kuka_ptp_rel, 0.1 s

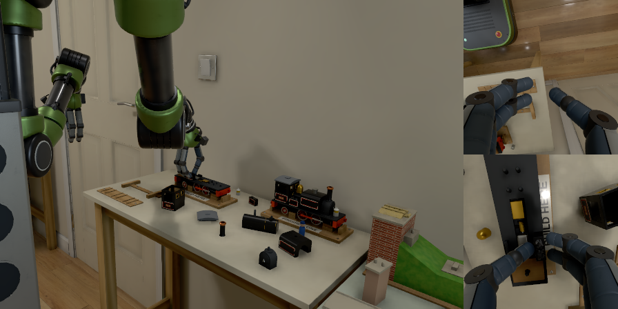R joints -45 33 64 -30 -73 -133, 550 176 77, -4 -8 -100, -100 1 4, 14, tips 0 -17 144, 12 15 146, -12 15 146. L joints 38 -11 142 -24 -97 -152, 294 440 191, 0 -1 -100, 24 97 -1, 20, tips 0 19 146, 12 -18 147, -12 -18 147. Torso joints 634. Base. Camera -269 -682 452, 74 62 -25, 65 -76 4

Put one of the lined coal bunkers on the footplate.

R: PTP_REL {A1 0.17, A2 0.51, A3 -0.01, A4 -2.07, A5 -2.76, A6 4.26}
R: GRIP(28.1)
R: SET_thumb({thumb_x 0.0, thumb_y -6.7, thumb_z 1.2})
R: SET_index({index_x 0.0, index_y 7.8, index_z 0.8})
R: SET_middle({middle_x 0.0, middle_y 7.8, middle_z 0.8})
L: GRIP(20.6)
